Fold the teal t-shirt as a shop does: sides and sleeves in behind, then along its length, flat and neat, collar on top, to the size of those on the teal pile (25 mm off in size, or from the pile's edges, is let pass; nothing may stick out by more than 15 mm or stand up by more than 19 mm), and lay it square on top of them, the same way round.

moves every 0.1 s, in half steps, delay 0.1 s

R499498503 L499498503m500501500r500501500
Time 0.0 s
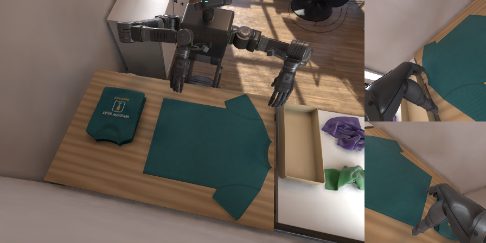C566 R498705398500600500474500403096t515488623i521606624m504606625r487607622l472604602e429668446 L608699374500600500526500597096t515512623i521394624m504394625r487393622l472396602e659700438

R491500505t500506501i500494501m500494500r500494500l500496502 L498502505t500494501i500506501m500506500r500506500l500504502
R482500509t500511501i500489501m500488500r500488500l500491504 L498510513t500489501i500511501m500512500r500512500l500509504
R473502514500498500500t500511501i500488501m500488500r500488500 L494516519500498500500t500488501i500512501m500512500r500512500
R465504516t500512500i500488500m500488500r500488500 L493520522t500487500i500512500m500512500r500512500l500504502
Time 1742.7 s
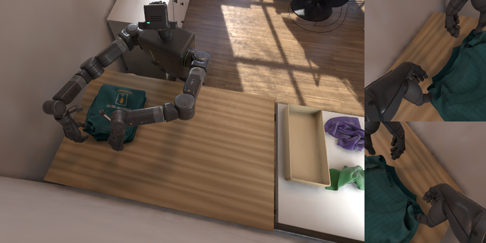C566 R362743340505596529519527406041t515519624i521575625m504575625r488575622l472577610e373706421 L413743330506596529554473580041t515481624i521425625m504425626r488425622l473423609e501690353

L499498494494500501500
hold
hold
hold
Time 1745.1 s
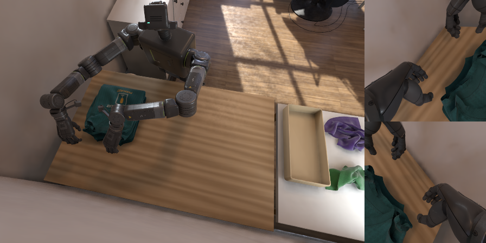C566 R361732333501600507519506402041t515519624i521575625m504575625r488575622l472577610e369706425 L411732322501600507555494583041t515481624i521425625m504425626r488425622l473423609e503683354

R505474518502500499500 L505474518504500500500
R505476518504500498500 L505476518
R505480518 L504480516
R506484515 L505484513502500499500
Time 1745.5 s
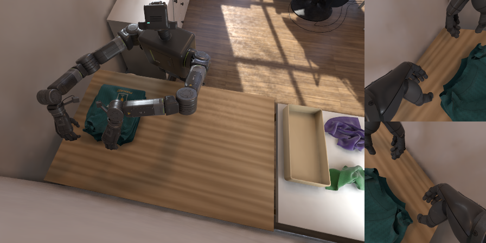C566 R361726336502600510519509402041t515519624i521575625m504575625r488575622l472577610e367703426 L412726326502600509555491583041t515481624i521425625m504425626r488425622l473423609e504680355

R504490512 L505490509
hold
hold
hold
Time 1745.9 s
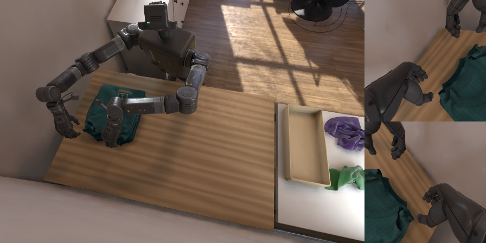C566 R362725338502599510519509402041t515519624i521575625m504575625r488575622l472577610e366703427 L412725327502599510555490583041t515481624i521425625m504425626r488425622l473423609e504679355

hold
R505494513501500502500 L506494515
R507492526501502502500 L508492528
R506490537 L512488535
R506488542502502499500 L512488539501498497500
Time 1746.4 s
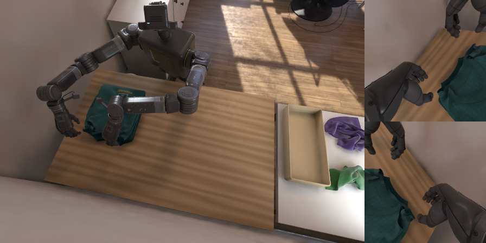C566 R362724340501599510518510402041t515519624i521575625m504575625r488575622l472577610e364704429 L413724330502599510555490583041t515481624i521425625m504425626r488425622l473423609e505679355

R508486545503502501500 L514486544
R508486550501504502500 L515486549e510480506
R510486553501504502500 L518484551
R510482558 L518484556501500497500
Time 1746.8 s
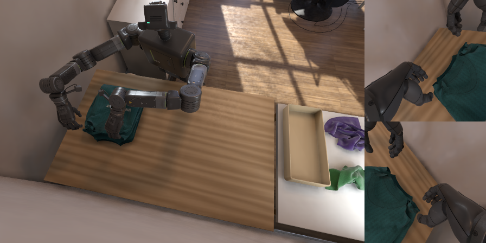C566 R364722350501599511516511402041t515519624i521575625m504575625r488575622l472577610e358707437 L416722339503599510554489584041t515481624i521425625m504425626r488425622l473423609e508675356

R511484560503502501500 L519484558501498497500
R509484561503504501500 L517484559501498497500
R511482560503504501500 L517484559
R511482560e479496541 L517482559501500497500e503478510
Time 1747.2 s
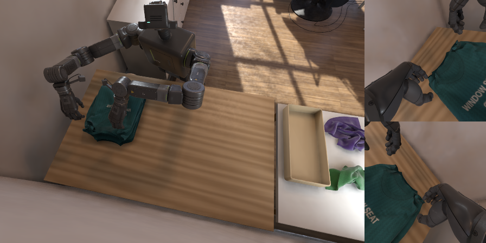C566 R365719362500599512514512402041t515519624i521575625m504575625r488575622l472577610e353708446 L419719351505599511553489584041t515481624i521425625m504425626r488425622l473423609e510671357

R511484560501504502500 L519484558e504476512
R510484558501504502500 L518484556
R510484553503502501500 L518484551502498499500
R510486549503502501500 L516486548
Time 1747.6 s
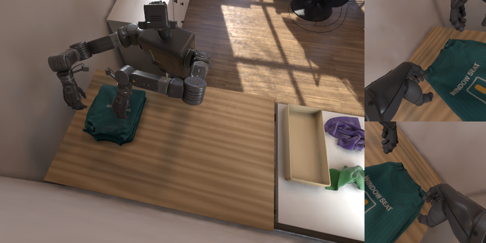C566 R367716375499599512511512401041t515519624i521575625m504575625r488575622l472577610e349708455 L423716363506599511553488584041t515481624i521425625m504425626r488425622l473423609e511667359

R510486545 L514488544501500497500
R509486543503502501500 L515488542501500497500
R508488536503504501500 L512488536
R506490528 L510490528
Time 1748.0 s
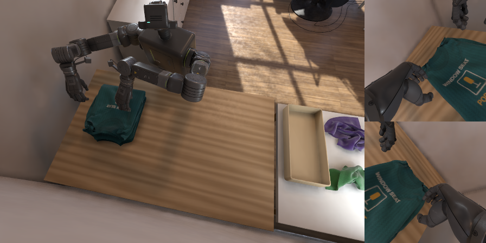C566 R369713385499599514509514401041t515519624i521575625m504575625r488575622l472577610e346708461 L426713373507599511552487585041t515481624i521425625m504425626r488425622l473423609e511664361

R505492518 L507494517
hold
hold
hold
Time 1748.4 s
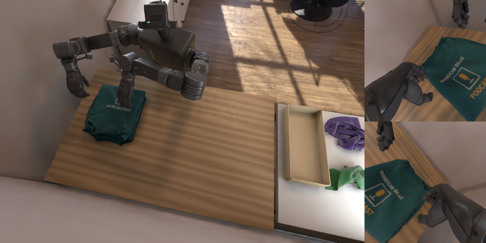C566 R369712389499599514508514401041t515519624i521575625m504575625r488575622l472577610e346707464 L427712377507599512552487585041t515481624i521425625m504425626r488425622l473423609e510662362

hold
hold
R504498500
R504498498
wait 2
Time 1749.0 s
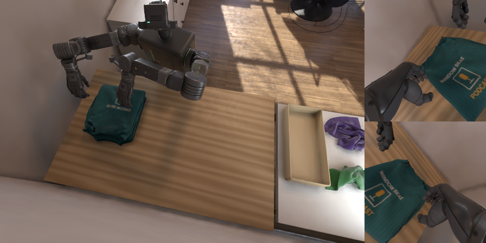C566 R369712388499599514508514401041t515519624i521575625m504575625r488575622l472577610e346707463 L427712377507599512552486585041t515481624i521425625m504425626r488425622l473423609e510662362

hold
Lt500501500i500499500m500501499
Lt500507501i499491501m500510495r500506498l500501500
Lt500518501i497481501m501523480r500520487l503515497
Lt500525500i495474499m502528461r502535463l505531483
Lt500524498m502520457r502528455l506536462
